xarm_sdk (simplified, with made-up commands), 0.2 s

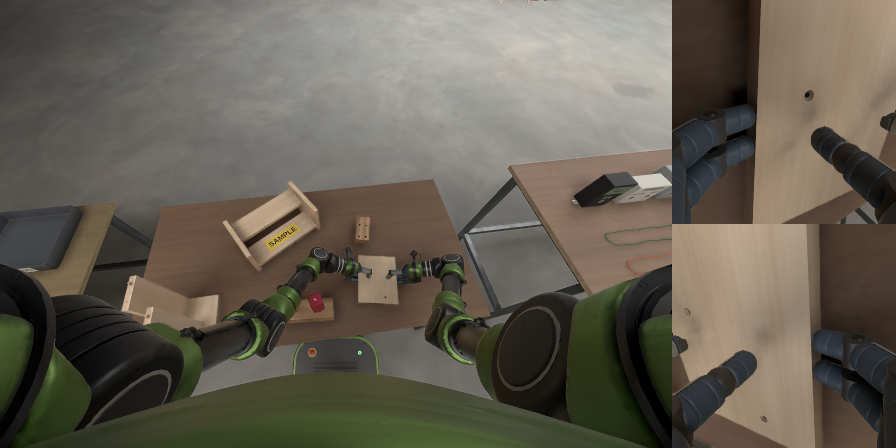R 403 -240 32, 2 50 -87, -4 -87 -50, 37, tips 0 -27 145, 12 27 146, -12 27 147. L 410 -107 32, -2 -50 -87, -4 -87 50, 37, tips 0 27 145, 12 -27 147, -12 -27 147. Base. Head 0 60. Camera 100 -1 1013, 50 0 -87, 0 -100 0
right.set_servo_cartesian([403.3, -240.4, 31.8, -150.0, 0.0, -2.8])
right.set_gripper_position(248)
right.move_thumb(0.0, -27.0, 145.5)
right.move_index(11.5, 26.7, 146.5)
right.move_middle(-11.5, 26.9, 146.6)
left.set_servo_cartesian([410.2, -106.7, 31.7, 150.2, -0.1, -2.9])
left.set_gripper_position(247)
left.move_thumb(0.0, 26.8, 145.3)
left.move_index(11.5, -27.0, 147.1)
left.move_middle(-11.5, -26.8, 146.7)
base.move(0.0, 0.0, 0.0)
head.move(0.0, 60.2)

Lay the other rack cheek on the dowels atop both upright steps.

right.set_servo_cartesian([403.1, -233.9, 32.1, -149.9, 0.0, -2.8])
right.set_gripper_position(243)
right.move_thumb(0.0, -26.8, 145.4)
right.move_index(11.5, 25.8, 146.3)
right.move_middle(-11.5, 26.0, 146.5)
left.set_servo_cartesian([410.0, -112.3, 33.0, 150.1, -0.1, -2.9])
left.set_gripper_position(241)
left.move_thumb(0.0, 27.1, 145.3)
left.move_index(11.5, -25.9, 147.0)
left.move_middle(-11.5, -26.1, 146.1)
base.move(0.0, -0.2, 0.0)
head.move(-0.1, 60.2)
